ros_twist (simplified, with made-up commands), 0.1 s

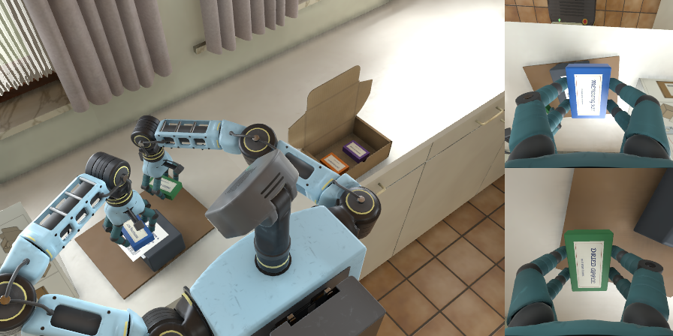R 574 26 73, 0 0 -100, -46 89 0, 51, tips 19 -33 130, 19 34 131, -19 34 131, -19 -33 131. L 385 174 201, 0 0 -100, -4 100 0, 49, tips 19 32 131, 19 -33 131, -19 -33 131, -19 32 131. Base. Camera -299 246 1119, 56 -34 -76, -57 -82 -5

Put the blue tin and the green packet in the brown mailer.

right_twist: {linear: {x: -0.008, y: 0.004, z: 0.202}, angular: {x: 0.00, y: 0.00, z: 0.00}}
right_gripper: {position: 0.037}
right_thumb: {thumb_x: 0.000, thumb_y: 0.000, thumb_z: 0.000}
right_index: {index_x: 0.000, index_y: 0.000, index_z: 0.000}
right_middle: {middle_x: 0.000, middle_y: 0.000, middle_z: 0.000}
right_ring: {ring_x: 0.000, ring_y: 0.000, ring_z: 0.000}
left_twist: {linear: {x: 0.000, y: 0.000, z: 0.000}, angular: {x: 0.00, y: 0.00, z: 0.00}}
left_gripper: {position: 0.034}
left_thumb: {thumb_x: 0.000, thumb_y: 0.000, thumb_z: 0.000}
left_index: {index_x: 0.000, index_y: 0.000, index_z: 0.000}
left_middle: {middle_x: 0.000, middle_y: 0.000, middle_z: 0.000}
left_ring: {ring_x: 0.000, ring_y: 0.000, ring_z: 0.000}
cmd_vel: {linear: {x: 0.000, y: 0.000}, angular: {z: 0.00}}
